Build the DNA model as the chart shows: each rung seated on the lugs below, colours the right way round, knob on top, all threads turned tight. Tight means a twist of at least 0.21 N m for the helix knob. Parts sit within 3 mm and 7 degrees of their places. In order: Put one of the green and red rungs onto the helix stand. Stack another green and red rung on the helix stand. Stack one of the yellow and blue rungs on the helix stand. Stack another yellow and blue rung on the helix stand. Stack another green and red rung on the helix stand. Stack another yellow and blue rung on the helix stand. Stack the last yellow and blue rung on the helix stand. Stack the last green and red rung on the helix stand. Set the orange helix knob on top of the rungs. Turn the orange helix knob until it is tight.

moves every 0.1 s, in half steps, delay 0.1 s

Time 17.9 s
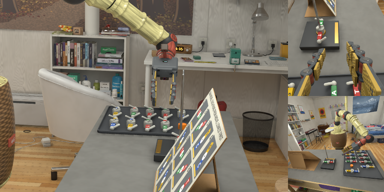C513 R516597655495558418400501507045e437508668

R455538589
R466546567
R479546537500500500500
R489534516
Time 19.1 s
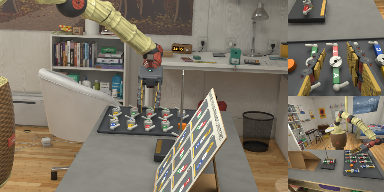C513 R508612674495557418400500506045e435522678

R498540488
R496532490
R496520492
R496510494
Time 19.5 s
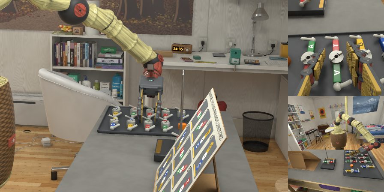C513 R508620672495557418400500507045e436527678

hold
R498496498
R498494498500498500460
R498496498500498500460
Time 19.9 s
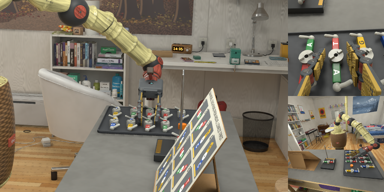C513 R508622672495557418400500506045e436527678

R496496498500500500460
Re496530496
R498496498502500500461e498530498
R498496498
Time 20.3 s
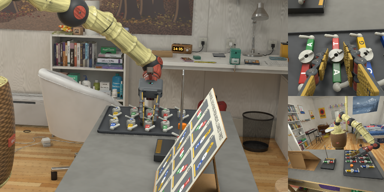C513 R508622672495557418400500506031e436528677

hold
hold
hold
hold
